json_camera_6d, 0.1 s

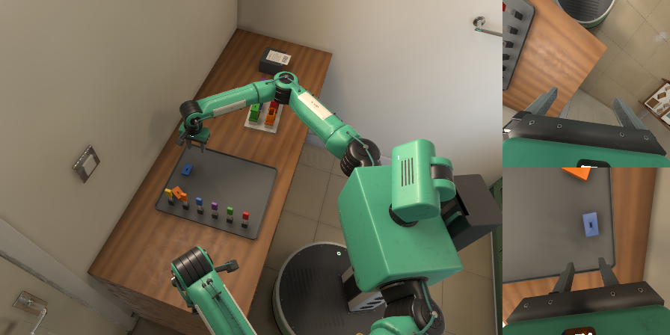R -223 -80 1396, -5 55 84, -96 -26 12, 47. L -140 332 921, -6 55 84, 11 84 -54, 110. Base. Camera 2052, 6 -55 -84
{"right": {"position": [-0.223, -0.080, 1.396], "rotation": [-0.284, 0.796, -0.535, -0.958, -0.262, 0.117], "gripper": 0.047}, "left": {"position": [-0.140, 0.332, 0.921], "rotation": [0.993, -0.058, 0.105, 0.106, 0.835, -0.540], "gripper": 0.110}, "base": [0.000, 0.000, 0.000]}

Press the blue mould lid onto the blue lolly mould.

{"right": {"position": [-0.251, -0.045, 1.381], "rotation": [-0.283, 0.795, -0.536, -0.958, -0.264, 0.113], "gripper": 0.047}, "left": {"position": [-0.140, 0.332, 0.921], "rotation": [0.993, -0.058, 0.105, 0.106, 0.836, -0.538], "gripper": 0.110}, "base": [0.000, 0.000, 0.000]}
